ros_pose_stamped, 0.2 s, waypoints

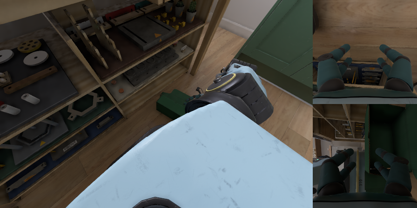R 199 -413 149, 40 91 -12, 4 -15 -99, 48, tips 18 -32 131, 19 32 131, -19 32 130, -19 -31 131. L 185 475 277, 8 -6 -100, 0 100 -6, 65, tips 18 40 131, 19 -41 131, -19 -41 131, -19 40 131. Base. Head -42 62. Camera 98 -43 760, 35 -31 -88, -67 -74 0
right_pose: {position: {x: 0.1988, y: -0.4132, z: 0.1490}, orientation: {x: -0.740, y: 0.115, z: -0.167, w: 0.641}}
right_gripper: {position: 0.0476}
right_thumb: {thumb_x: 0.0185, thumb_y: -0.0323, thumb_z: 0.1308}
right_index: {index_x: 0.0186, index_y: 0.0316, index_z: 0.1311}
right_middle: {middle_x: -0.0186, middle_y: 0.0316, middle_z: 0.1305}
right_ring: {ring_x: -0.0186, ring_y: -0.0313, ring_z: 0.1310}
left_pose: {position: {x: 0.1845, y: 0.4748, z: 0.2768}, orientation: {x: 0.001, y: 0.999, z: -0.028, w: 0.040}}
left_gripper: {position: 0.0647}
left_thumb: {thumb_x: 0.0185, thumb_y: 0.0403, thumb_z: 0.1313}
left_index: {index_x: 0.0186, index_y: -0.0406, index_z: 0.1313}
left_middle: {middle_x: -0.0186, middle_y: -0.0405, middle_z: 0.1314}
left_ring: {ring_x: -0.0186, ring_y: 0.0400, ring_z: 0.1314}
base: {forward: 0.0000, left: 0.0000, turn_left: 0.000}
head: {pan: -0.732, tilt: 1.082}

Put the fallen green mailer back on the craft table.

right_pose: {position: {x: 0.2137, y: -0.3893, z: 0.1367}, orientation: {x: -0.730, y: 0.116, z: -0.154, w: 0.655}}
right_gripper: {position: 0.0499}
right_thumb: {thumb_x: 0.0185, thumb_y: -0.0327, thumb_z: 0.1307}
right_index: {index_x: 0.0186, index_y: 0.0332, index_z: 0.1318}
right_middle: {middle_x: -0.0186, middle_y: 0.0334, middle_z: 0.1305}
right_ring: {ring_x: -0.0186, ring_y: -0.0325, ring_z: 0.1311}
left_pose: {position: {x: 0.1845, y: 0.4748, z: 0.2765}, orientation: {x: 0.001, y: 0.999, z: -0.026, w: 0.041}}
left_gripper: {position: 0.0653}
left_thumb: {thumb_x: 0.0185, thumb_y: 0.0405, thumb_z: 0.1313}
left_index: {index_x: 0.0186, index_y: -0.0414, index_z: 0.1312}
left_middle: {middle_x: -0.0186, middle_y: -0.0408, middle_z: 0.1314}
left_ring: {ring_x: -0.0186, ring_y: 0.0402, ring_z: 0.1314}
base: {forward: 0.0000, left: -0.0002, turn_left: 0.000}
head: {pan: -0.721, tilt: 1.082}
